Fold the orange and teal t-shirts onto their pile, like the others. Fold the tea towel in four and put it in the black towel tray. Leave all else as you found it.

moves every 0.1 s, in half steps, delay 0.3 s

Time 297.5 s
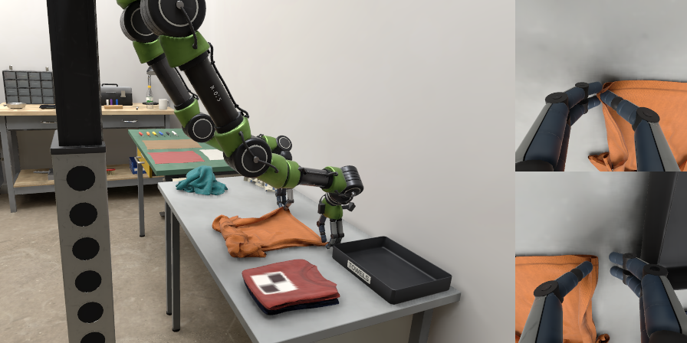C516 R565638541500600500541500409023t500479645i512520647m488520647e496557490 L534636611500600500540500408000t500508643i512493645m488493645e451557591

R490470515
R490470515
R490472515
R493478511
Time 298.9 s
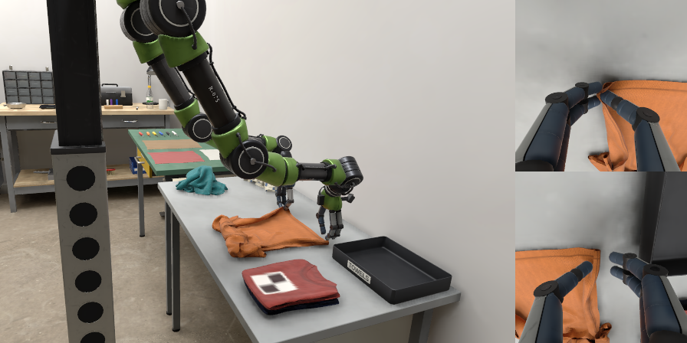C516 R564632543500600500541500409024t500479645i512520647m488520647e494558490 L534636611500600500540500408000t500508643i512493645m488493645e451557591

R491530507
R491524505
R494516503
R496510500
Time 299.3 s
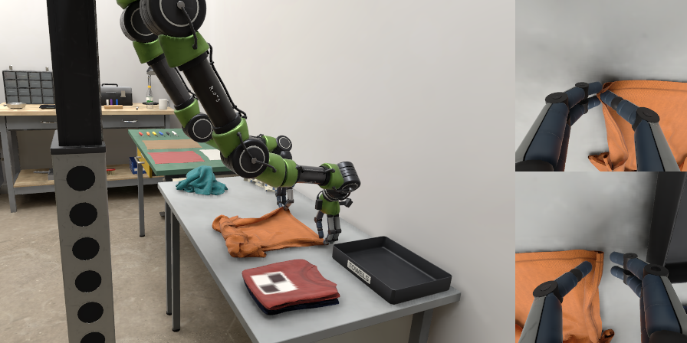C516 R563636544500600500541500409025t500478645i512521647m488521647e495558491 L534636611500600500540500408000t500508643i512493645m488493645e451557591

R498506498
hold
hold
hold
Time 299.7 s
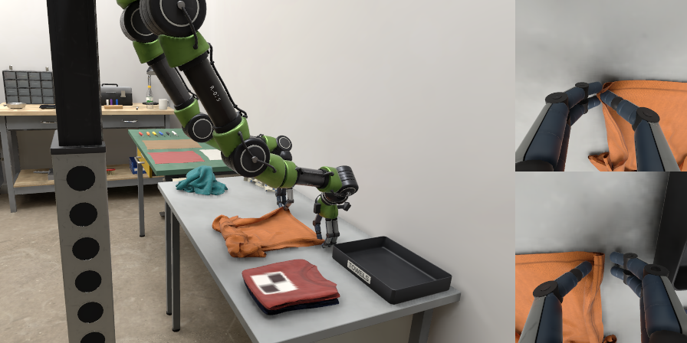C516 R562639545500600500541500409025t500478645i512521647m488521647e495557492 L534636611500600500540500408000t500508643i512493645m488493645e451557591

hold
hold
R498500498
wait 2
R496500500t500501500i500498500m500498500
R496500502t500505499i500495499m500495499
R495500505t500501500i500499500m500499500
R495500505t500504499i500497499m500497499
R495500505t500501501i500497500m500497500
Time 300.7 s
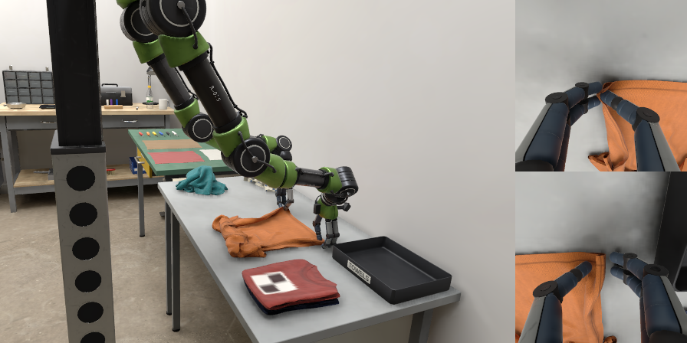C516 R562640545500600500541500409024t500479645i512520647m488520647e495557492 L534636611500600500540500408000t500508643i512493645m488493645e451557591

R495500505t500503501i500496500m500496500
R495500505t500503501i500496501m500496501
R495500505t500504500i500496500m500496500
R495500505t500504500i500496500m500495500
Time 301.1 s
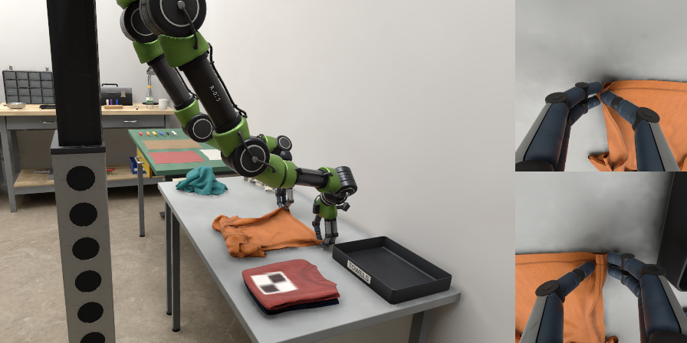C516 R562640546500600500541500409016t500483645i512516646m488516646e495557492 L534636611500600500540500408000t500508643i512493645m488493645e451557591

R497500504t500504499i500497499m500496499
R497500504t500508497i500493498m500493498
Rt500512495i500490496m500491496
hold
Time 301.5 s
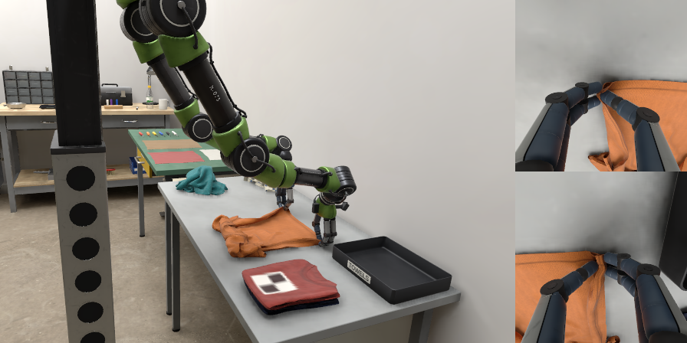C516 R561640547500600500541500409007t500487645i512512647m488512647e495557492 L534636611500600500540500408000t500508643i512493645m488493645e451557591

Rm500494497
Ri500493498m500494498
hold
hold
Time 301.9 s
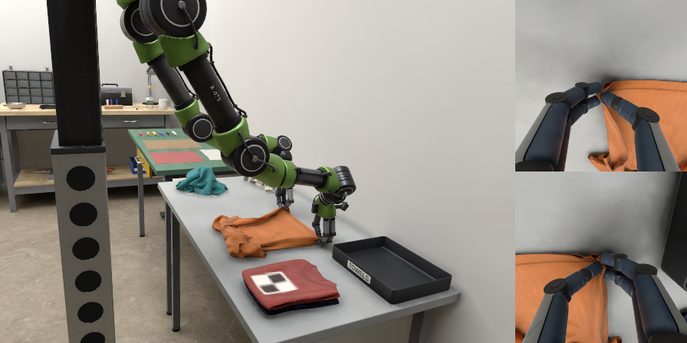C516 R561640547500600500541500409000t500494643i512507645m488507645e495557493 L534636611500600500540500408000t500508643i512493645m488493645e451557591

Rt500507497
Ri500493497
Rm500494497
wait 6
R497484494506500499500 L496490498497500494500
R497470492512500499500 L492480499495500489500
R497458488518502496500 L488472499492498485500
R497452488522502495500m500494498 L488468497490498481500
R496450486522502495500 L488468497490498481500
R497448488521500493500 L487466495489500479500
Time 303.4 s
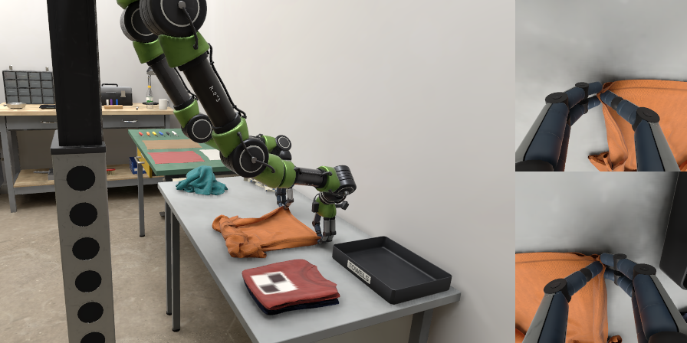C516 R561638547500600502541502409000t500493643i512507645m488506645e494558491 L534635611502600499540498408000t500508643i512493645m488493645e449558591

R491440489521502487500 L483452496495498476500
R485426490517504478500 L481434494503498471500
R478416488517504472500 L477418491508496469500
R474408487516506468500 L473410489512494466500
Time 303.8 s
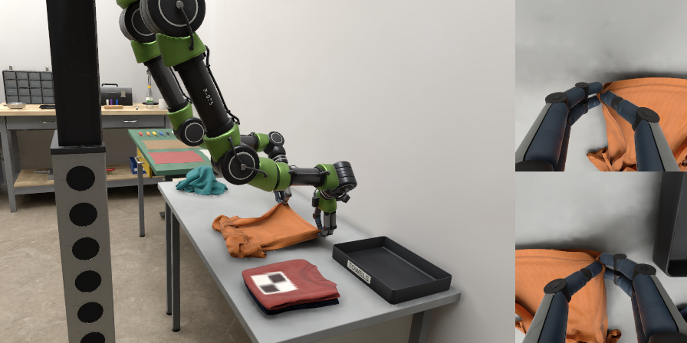C516 R561631545503599513540511409000t500493643i512507645m488506645e488561487 L532630610512599494540489409000t500508643i512493645m488493645e443561590

R474406487518506468500 L473406489512494466500
R474408487518506468500 L475408489512494466500
R476408489516506468500 L477408491512494466500
R476410489516506468500 L476410489512494466500
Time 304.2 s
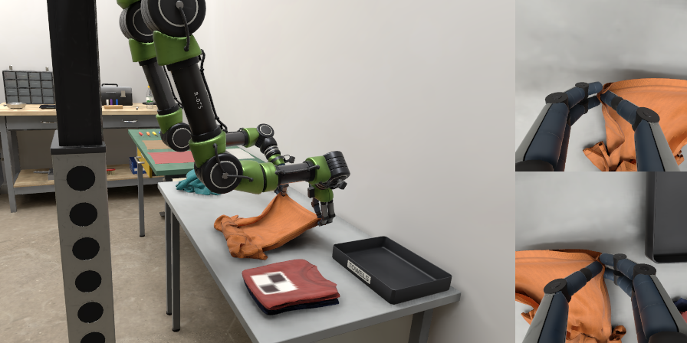C516 R559619544516596522540514409000t500493643i512507645m488506645e477566481 L530619609527596496540485410000t500508643i512493645m488493645e432566585

R476410489516506468500 L475410489514494466500
R474410487516506468500 L475410489514494466500
R474408487516506468500 L473408489514494464500
R476408489516506468500 L477408491512494464500
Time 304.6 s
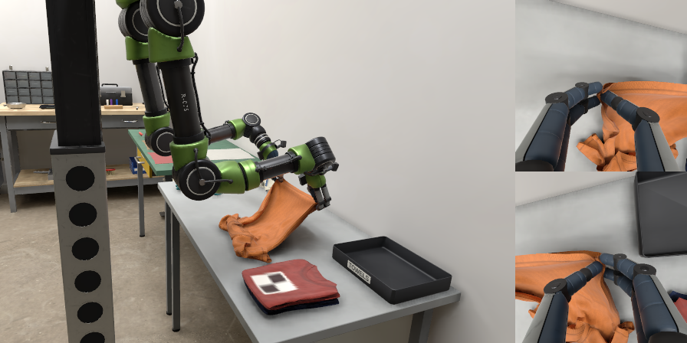C516 R556605543533590530540516410000t500493643i512507645m488506645e465569476 L527605608544590504540484410000t500508643i512493645m488493645e421568579

R485400494516506468500 L483402494512494466500
R496394497516506468500 L494394499514494468500
R502386500514506468500 L502386502514494468500
R504384502514506468500 L506384501514494468500
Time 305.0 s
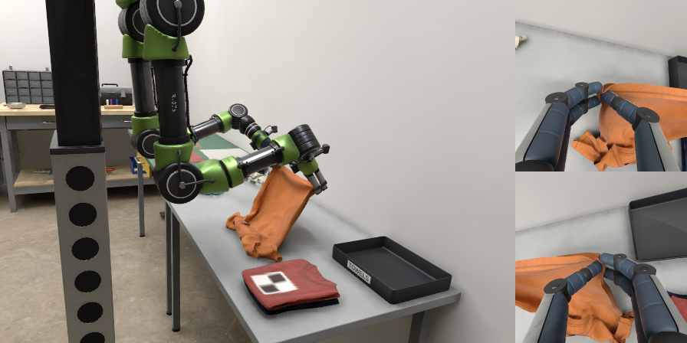C516 R552591541548580536539517410000t500494643i512507645m488506645e455569472 L523591607560579512540483410000t500508643i512493645m488493645e411569573

R504384503514506468500 L506382501514494468500
R504384503514506468500 L504382502514494468500
R506382503514506466500 L504382502514494468500
R506382501514506466500 L506384501514494468500
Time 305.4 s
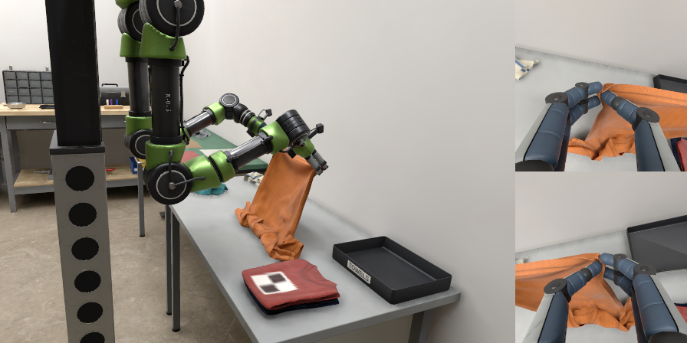C516 R552574541562567540539517410000t500494643i512507645m488506645e451569470 L523574607572567519540483410000t500508643i512493645m488493645e407569571

R506382501514506468500 L506384503514494468500
R506382501514506468500 L506384503514494468500
R506382503514506468500 L506382503514494468500
R506388503515506470500 L506388503512494468500
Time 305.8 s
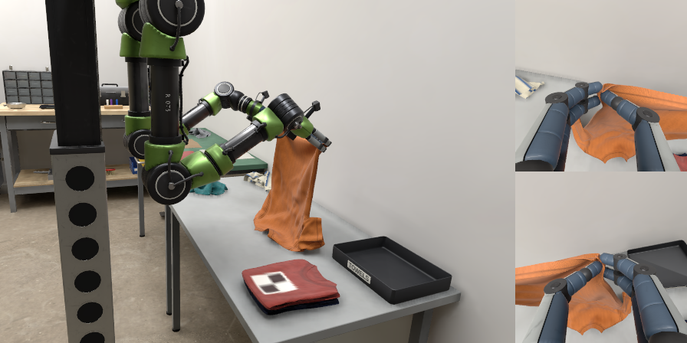C516 R554556542574553542540517410000t500494643i512507645m488506645e450569469 L525556607581553526540483410000t500508643i512493645m488493645e406569571

R502418502509504477500 L504416502509496477500
R500450500
hold
R498492498502500498500 L498492498
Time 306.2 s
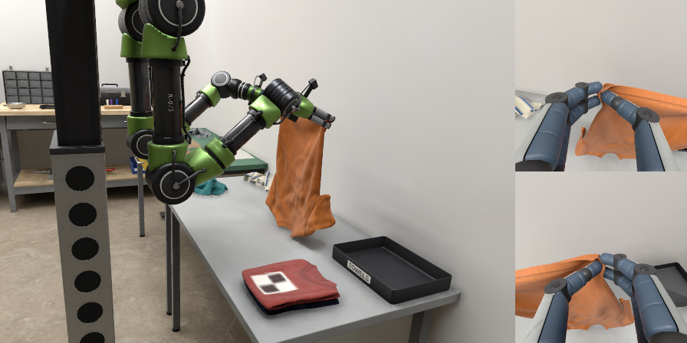C516 R555538542582537543540517410000t500494643i512507645m488506645e453569471 L526538608587537532540483410000t500508643i512493645m488493645e409569572

hold
hold
hold
hold
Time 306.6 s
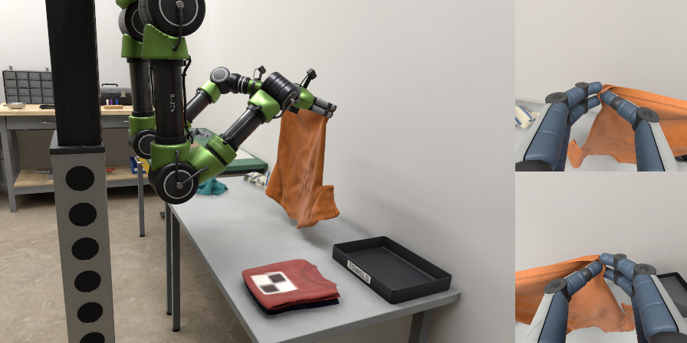C516 R556532542585531543540517410000t500494643i512507645m488506645e454569471 L527532609589531534540483410000t500508643i512493645m488493645e410569572

hold
hold
hold
hold
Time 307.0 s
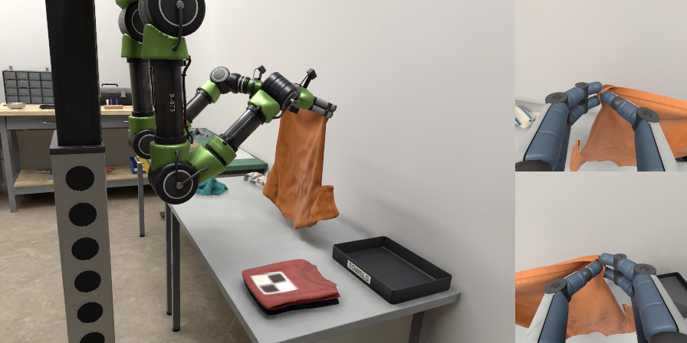C516 R556532542585530543540518410000t500494643i512507645m488506645e454569471 L527531608589531534540483410000t500508643i512493645m488493645e410569572

hold
hold
hold
hold
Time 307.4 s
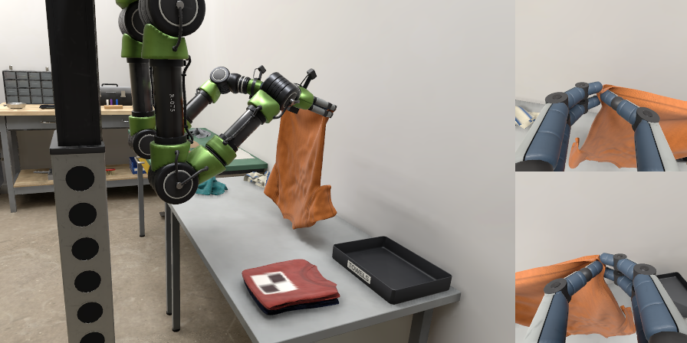C516 R556532542585530543540518410000t500494643i512507645m488506645e454569471 L527531608589531534540483410000t500508643i512493645m488493645e410569572

hold
hold
hold
hold
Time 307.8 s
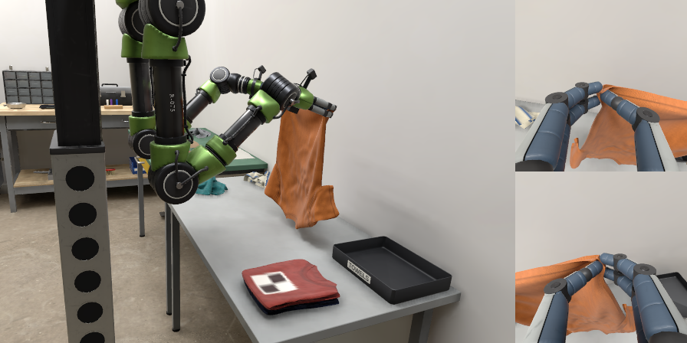C516 R556532542585530543540518410000t500494643i512507645m488506645e454569471 L527531608589531534540483410000t500508643i512493645m488493645e410569572

hold
hold
hold
hold
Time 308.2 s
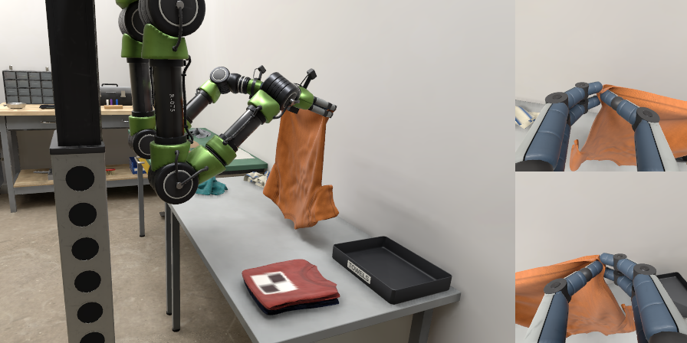C516 R556532542585530543540518410000t500494643i512507645m488506645e454569471 L527531608589531534540483410000t500508643i512493645m488493645e410569572

hold
B499500500
B494501500
B484504500
B473506500
B463508499
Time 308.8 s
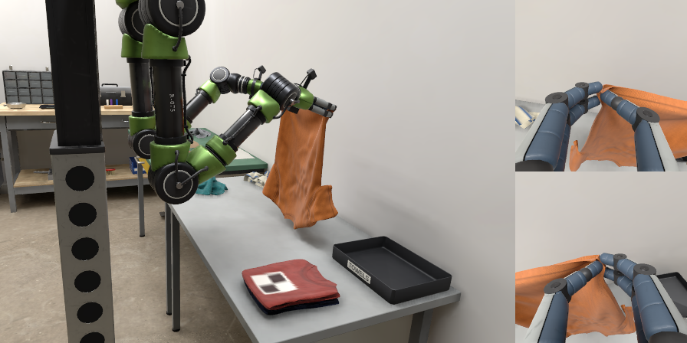C516 R556532542585531543540518410000t500494643i512507645m488506645e454569471 L527532608589531534540483410000t500508643i512493645m488493645e410569572

B454510499
B447512499
B440513500
B436514500
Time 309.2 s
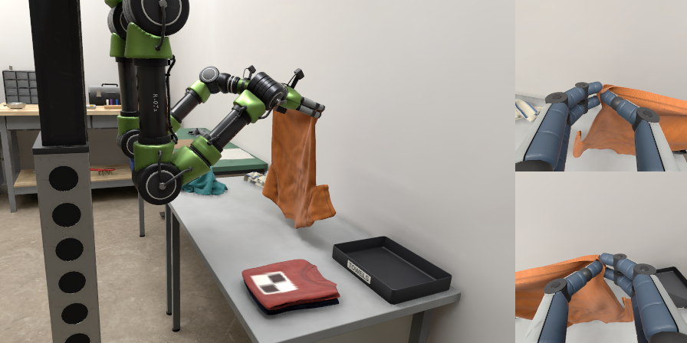C516 R544532539585531543540518410000t500494643i512507645m488506645e443569469 L515532606589531534540483410000t500508643i512493645m488493645e399569570

B432515499
B430515499
B429515499
B431515500
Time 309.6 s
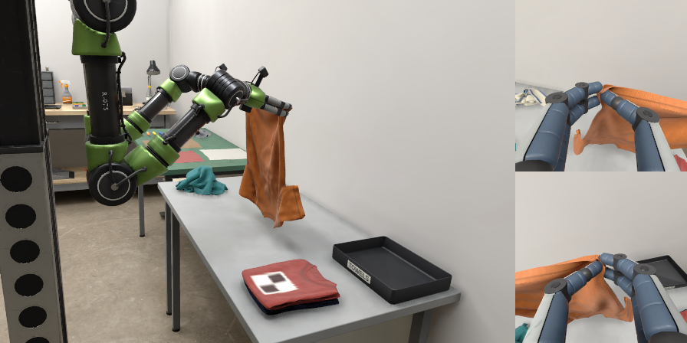C516 R519532534585530543540518410000t500494643i512507645m488506645e420569464 L490531600589531534540483410000t500508643i512493645m488493645e376569565

B434515499
B439513499
B445512499
B452510500
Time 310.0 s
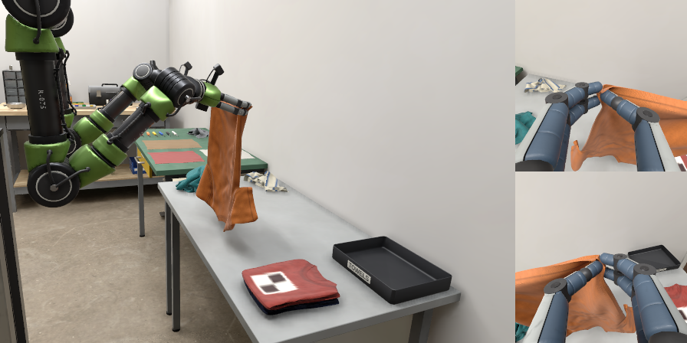C516 R489531528585530543539518410000t500494643i512507645m488506645e391569458 L461531594589531533540483410000t500508643i512493645m488493645e347569559

B461509500
B470506500
B480504500
L506502501500500500500 B490502500
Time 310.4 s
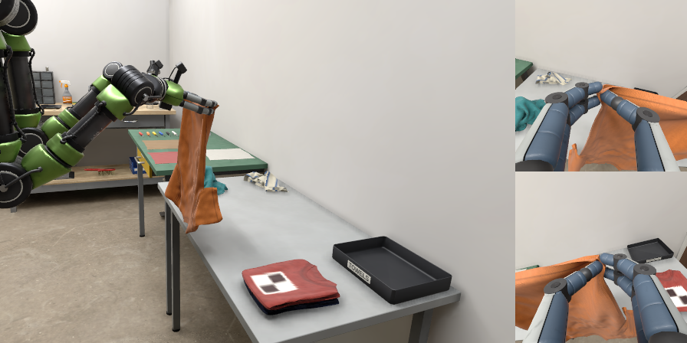C516 R467531523585530543539518410000t500494643i512507645m488506645e367569453 L439531589589531533539483410000t500508643i512493645m488493645e324569555

hold
hold
hold
hold
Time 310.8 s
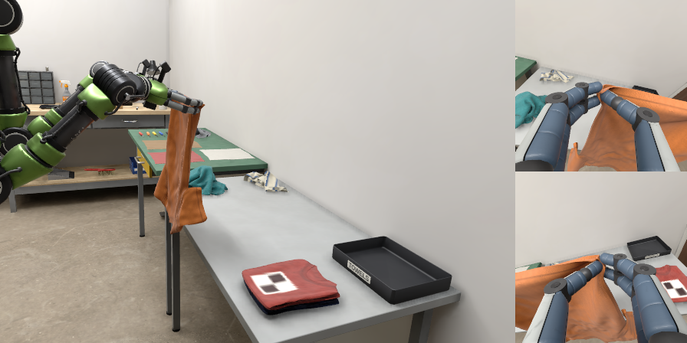C516 R460531521585530543539518410000t500494643i512507645m488506645e358569451 L431531588589530533539483410000t500508643i512493645m488493645e315569553

hold
hold
hold
hold
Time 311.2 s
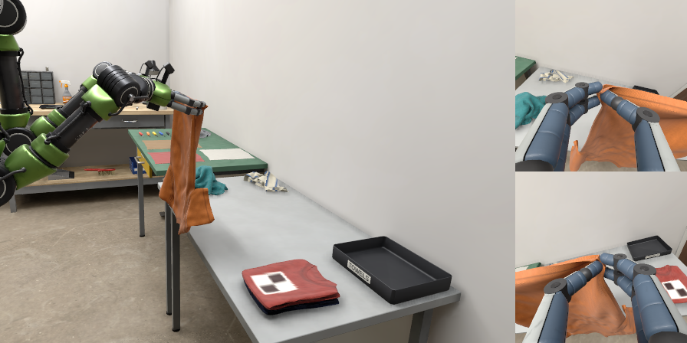C516 R461532522585531543539518410000t500494643i512507645m488506645e358569451 L433532588589531533539483410000t500508643i512493645m488493645e315569553

hold
hold
hold
hold
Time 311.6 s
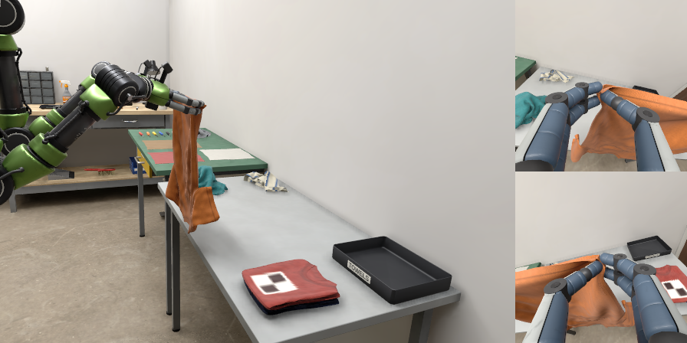C516 R461532522585530543539518410000t500494643i512507645m488506645e358569451 L432531588589531533539483410000t500508643i512493645m488493645e315569553

hold
hold
hold
hold
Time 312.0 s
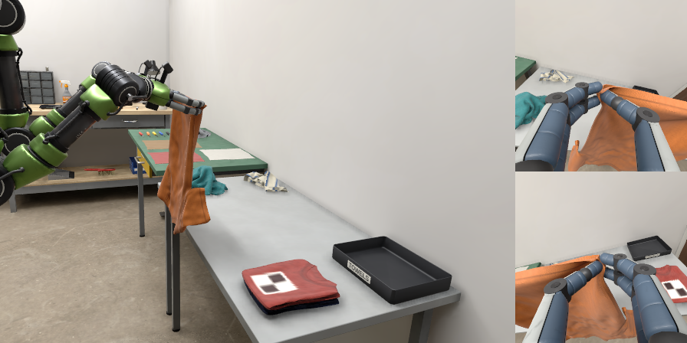C516 R461532522585530543539518410000t500494643i512507645m488506645e358569451 L432531588589530533539483410000t500508643i512493645m488493645e315569553

hold
hold
hold
hold
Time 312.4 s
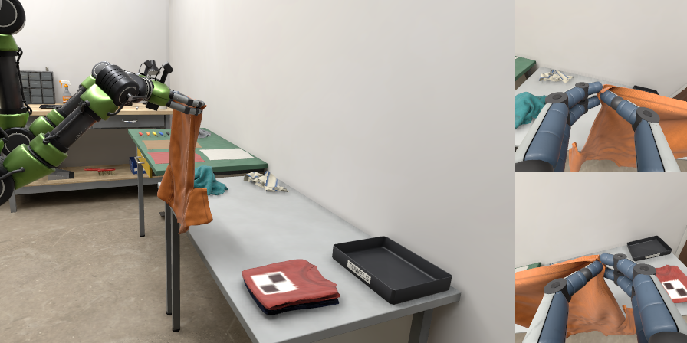C516 R461532522585531543539518410000t500494643i512507645m488506645e358569451 L432531588589531533539483410000t500508643i512493645m488493645e315569553

hold
hold
hold
hold
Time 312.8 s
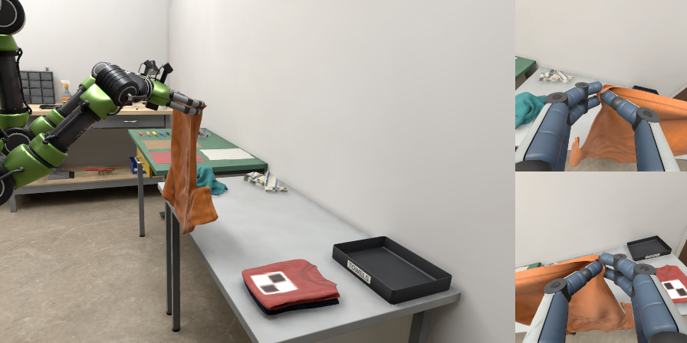C516 R461532522585530543539518410000t500494643i512507645m488506645e358569451 L432531588589530533539483410000t500508643i512493645m488493645e315569553

hold
hold
hold
hold
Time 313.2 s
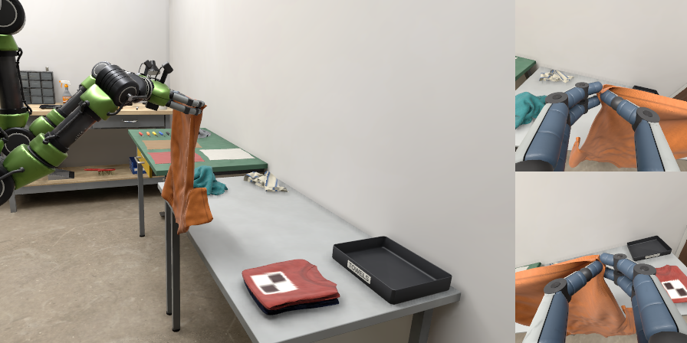C516 R461532522585530543539518410000t500494643i512507645m488506645e358569451 L432531588589531533539483410000t500508643i512493645m488493645e315569553

hold
hold
hold
hold
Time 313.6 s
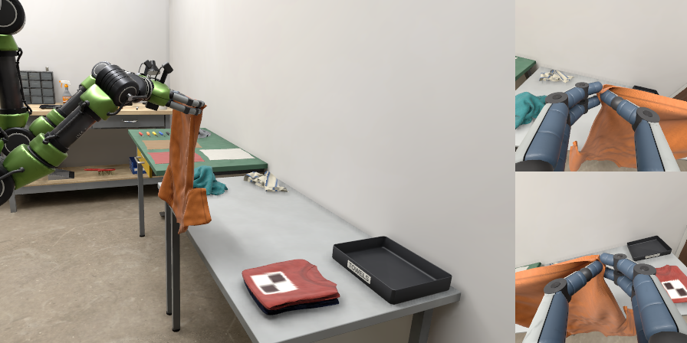C516 R461532522585530543539518410000t500494643i512507645m488506645e358569451 L432531588589531533539483410000t500508643i512493645m488493645e315569553

hold
hold
hold
hold
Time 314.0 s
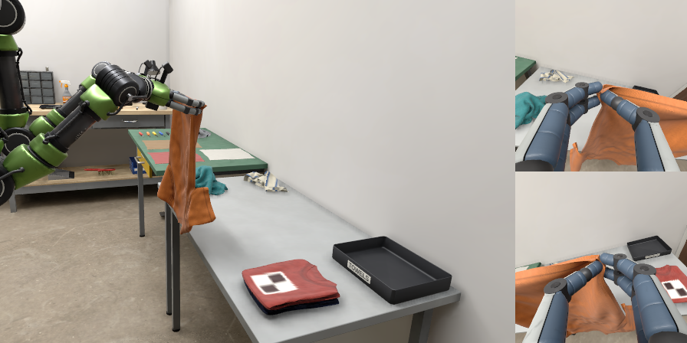C516 R461532522585530543539518410000t500494643i512507645m488506645e358569451 L432531588589531533539483410000t500508643i512493645m488493645e315569553

hold
hold
hold
hold
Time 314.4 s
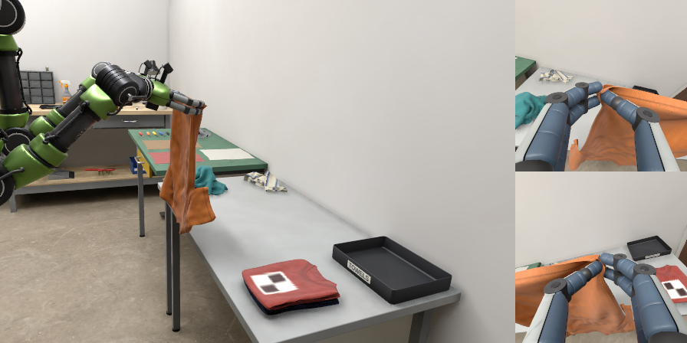C516 R461532522585530543539518410000t500494643i512507645m488506645e358569451 L432531588589531533539483410000t500508643i512493645m488493645e315569553

hold
hold
hold
hold
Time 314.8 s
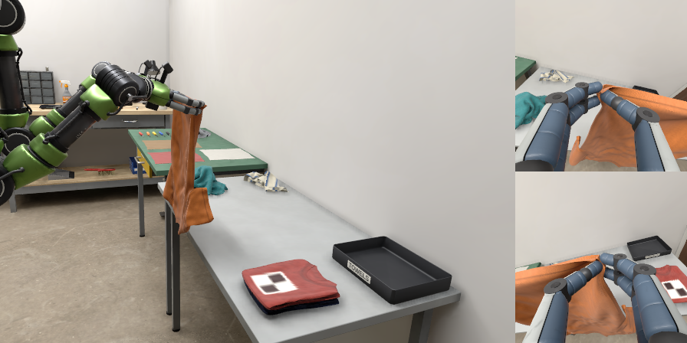C516 R461532522585530543539518410000t500494643i512507645m488506645e358569451 L432531588589531533539483410000t500508643i512493645m488493645e315569553

hold
hold
hold
hold
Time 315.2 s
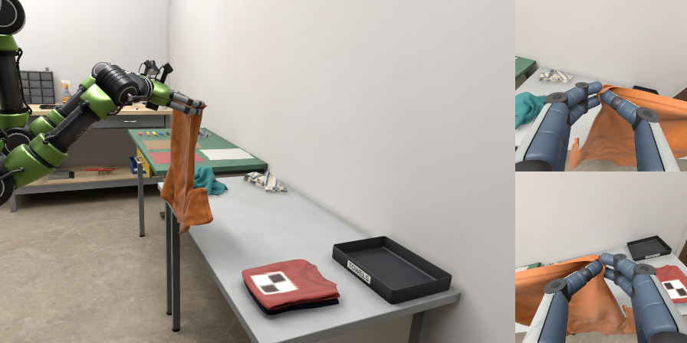C516 R461532522585530543539518410000t500494643i512507645m488506645e358569451 L432531588589531533539483410000t500508643i512493645m488493645e315569553

hold
hold
hold
hold
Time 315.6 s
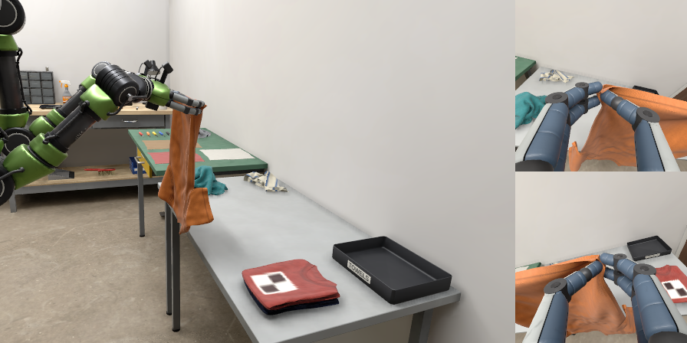C516 R461532522585530543539518410000t500494643i512507645m488506645e358569451 L432531588589531533539483410000t500508643i512493645m488493645e315569553

hold
hold
hold
hold
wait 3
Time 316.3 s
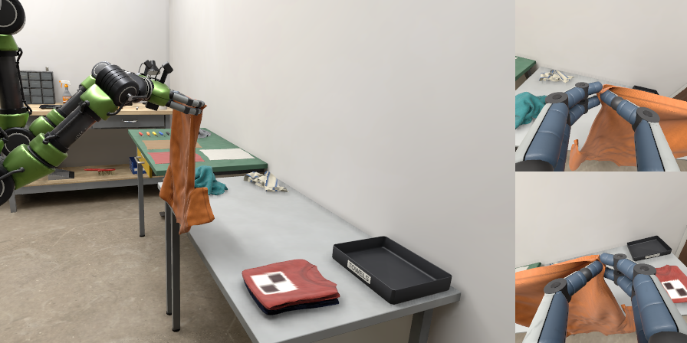C516 R461532522585530543539518410000t500494643i512507645m488506645e358569451 L432531588589531533539483410000t500508643i512493645m488493645e315569553

hold
R481516492497498506500 L479516490497500506500
R462532484495498511500 L460532483495502511500
R447546478492496517500 L443548477494502517500
R438552473492496517500 L436552473492504517500
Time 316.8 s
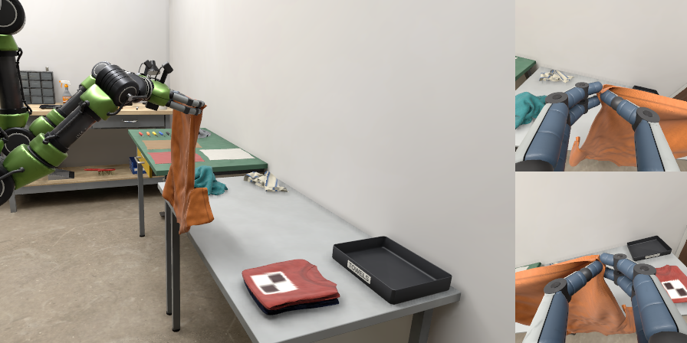C516 R461532522585530543539518410000t500494643i512507645m488506645e358569451 L432531588589531533539483410000t500508643i512493645m488493645e315569553

R436552473492496519500 L434554472492504519500
R441558475492496519500 L438558473490504519500
R458574483492496519500 L455574481490504521500
R475592489490496519500 L473592489490504521500
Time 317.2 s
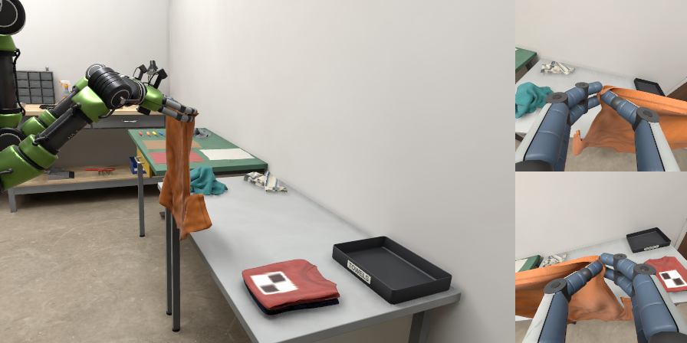C516 R455537519582537543539517410000t500494643i512507645m488506645e352569448 L426538585587538531540483410000t500508643i512493645m488493645e308569549

R487608493490496521500 L487608495490504521500
R496614497490496521500 L494614499492504519500
R498618498490496521500 L496616500492504519500
R498618498490496521500 L496616500492504519500
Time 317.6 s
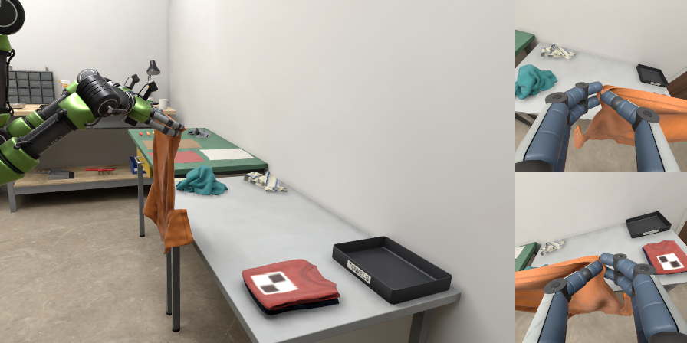C516 R447548516577547543540517410000t500494643i512507645m488506645e344568444 L418548582583548527540482410000t500508643i512493645m488493645e301568544

R498616496492496519500 L496616498490504521500
R498616496492496519500 L496618498490504521500
R498618496492496519500 L498618498490504521500
R502616500490496521500 L502616502492502519500
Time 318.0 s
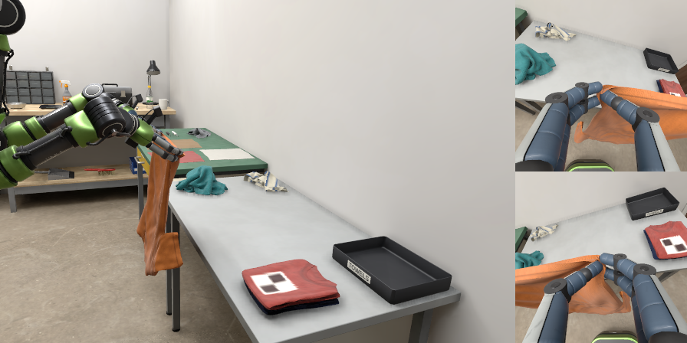C516 R447567516570558542540517410000t500494643i512507645m488506645e341567443 L417566582579557523539483410000t500508643i512493645m488493645e298567542

R523606509492496519500 L524606511492502517500
R549596520492496517500 L549596522494502517500
R570588530494496515500 L570588532494504515500
R583584534493498513500 L581584537494504515500
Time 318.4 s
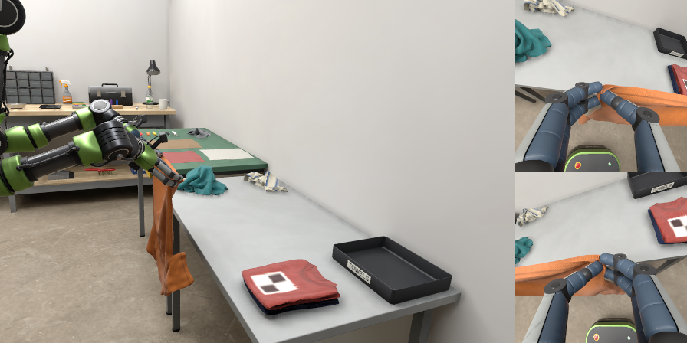C516 R446585516563566541540518410000t500494643i512507645m488506645e340567444 L417585582572567519540482410000t500508643i512493645m488493645e298568543

R585584536493498513500 L583584538494502515500
R585582536493498513500 L583582538493502513500
R583580536493498513500 L583580538495502513500
R583578534493498513500 L581576539495502513500
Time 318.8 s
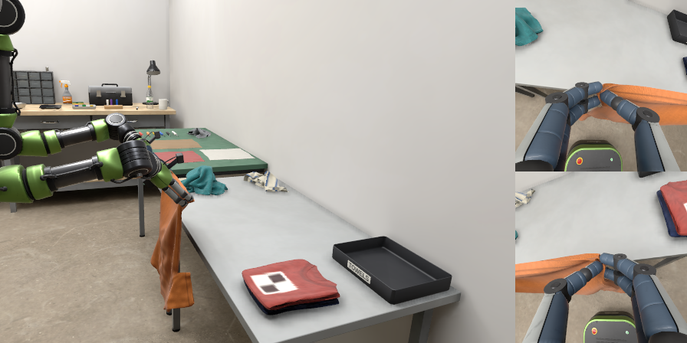C516 R455600519556573539540518410000t500494643i512507645m488506645e351569448 L426600586567573515540482410000t500508643i512493645m488493645e308569549

R583566534493498513500 L581566537495502513500
R583552534495498513500 L581552537495502513500
R583540534495498513500 L581540535493502513500
R581534535495498513500 L581534535495502513500
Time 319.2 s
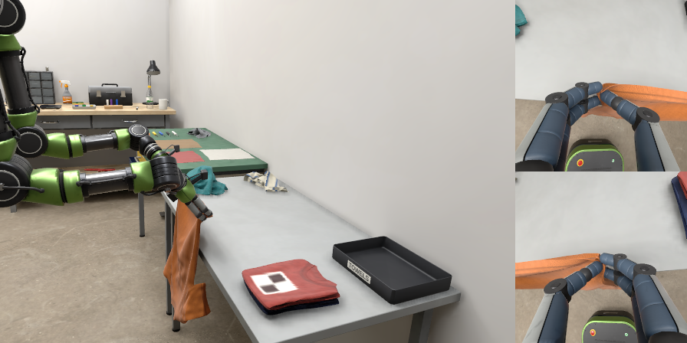C516 R468613525550578537540517410000t500494643i512507645m488506645e367569455 L439613592561578512540482410000t500508643i512493645m488493645e323569558

R581532535495498511500 L581532535495502511500
R581532535493498511500 L581532535495502511500
R581532537493498511500 L581532537495502511500
R577530535495498511500 L577530535495502511500
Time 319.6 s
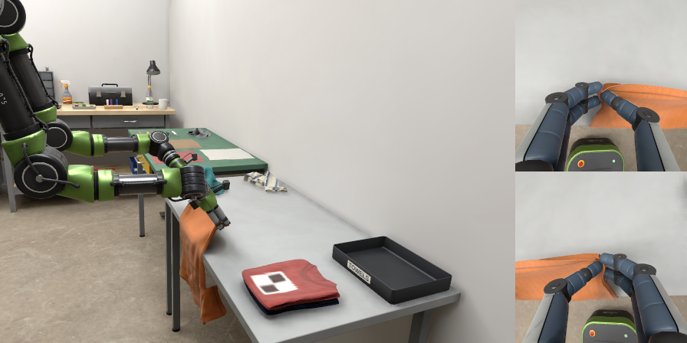C516 R481621531544582536540518410000t500494643i512507645m488506645e384565462 L452621598556582509540482410000t500508643i512493645m488493645e339565566

R555520524497498508500 L555520526497502508500
hold
hold
hold
